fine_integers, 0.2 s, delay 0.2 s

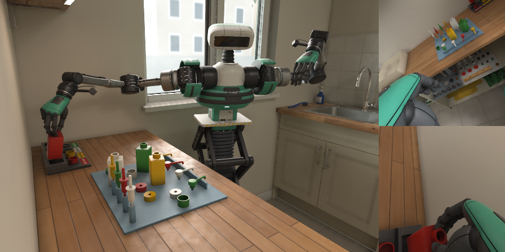R 254 -787 162, -10 -20 -97, 93 -37 -2, 18, tips 15 30 124, 24 62 125, 7 63 125, -10 42 56, -22 42 51. L 298 236 337, 0 0 -100, -46 89 0, 96, tips 15 12 123, 21 -106 124, 4 -106 125, -13 -107 122, -28 -104 102. Base. Camera 1295 -510 438, -94 23 -26, 23 97 0
25372,-78677,16220,24902,16975,-2995,1796,1456,2986,12388,2410,6237,12517,650,6326,12498,-1041,4214,5614,-2185,4160,5137,29839,23594,33743,7476,-30492,24,9600,1507,1200,12308,2108,-10566,12423,400,-10620,12530,-1252,-10690,12154,-2813,-10438,10221,0,0,0

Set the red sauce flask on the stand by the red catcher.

25358,-78632,14932,25066,16538,-2920,343,1832,5687,11383,2149,4810,12021,555,5003,11918,-1062,4240,5579,-2115,4070,5216,29845,23601,33736,7477,-30490,24,9600,1507,1200,12308,2108,-10566,12423,400,-10620,12530,-1252,-10690,12154,-2813,-10438,10221,-3,-15,3
